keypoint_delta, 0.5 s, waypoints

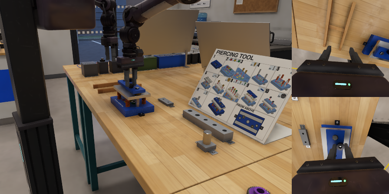R -68 271 966, 0 100 0, -83 0 -56, 25. L -201 213 1285, 1 100 0, 59 0 -81, 60. Base. Camera 403, 0 33 94, 100 1 0

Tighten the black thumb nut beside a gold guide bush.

R500500500489500489511500511 L500500500 B500500500
